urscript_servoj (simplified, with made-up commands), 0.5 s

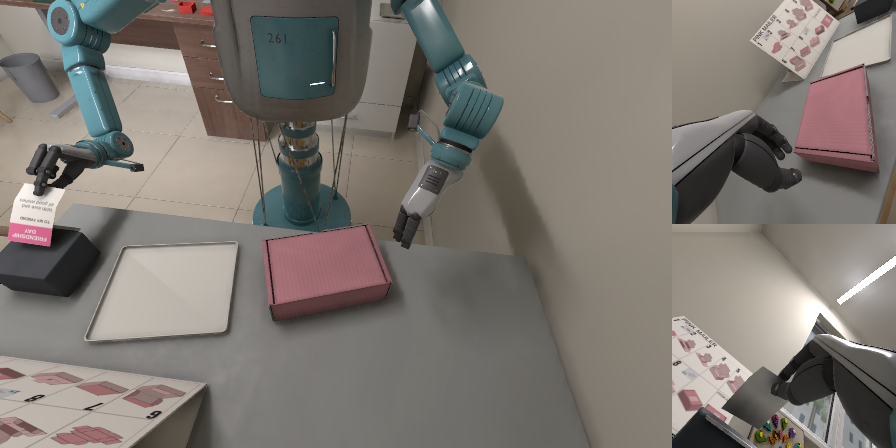R joints -14 63 -23 92 83 72 -23, 445 -510 886, 95 -24 -22, 22 -6 97, 0, tips 15 41 124, 17 52 125, 6 45 63. L joints 58 27 -36 82 53 -74 -10, 614 168 892, 0 0 -100, -77 64 0, 26, tips 15 -26 125, 21 -67 125, 4 -67 126. Torso joints 274. Base. Camera 942 -35 1333, -62 13 -77, 14 99 5
right: servoj([-0.2515, 1.1055, -0.4072, 1.6038, 1.4510, 1.2586, -0.3985])
right: rq_move(255)
right: set_thumb([0.015, 0.041, 0.124])
right: set_index([0.017, 0.052, 0.125])
right: set_middle([0.006, 0.045, 0.063])
left: servoj([1.0050, 0.4632, -0.6281, 1.4325, 0.9251, -1.2887, -0.1743])
left: rq_move(187)
left: set_thumb([0.015, -0.026, 0.125])
left: set_index([0.021, -0.067, 0.125])
left: set_middle([0.004, -0.067, 0.126])
set_torso([0.274])
set_base([0.000, 0.000, 0.0000])

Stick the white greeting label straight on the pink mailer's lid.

right: servoj([-0.1151, 0.9589, -0.5055, 1.7775, 1.4039, 1.1693, -0.6670])
right: rq_move(254)
right: set_thumb([0.016, 0.047, 0.122])
right: set_index([0.018, 0.046, 0.123])
left: servoj([1.0054, 0.4638, -0.6280, 1.4345, 0.9247, -1.2900, -0.1732])
set_base([0.000, 0.000, 0.0002])
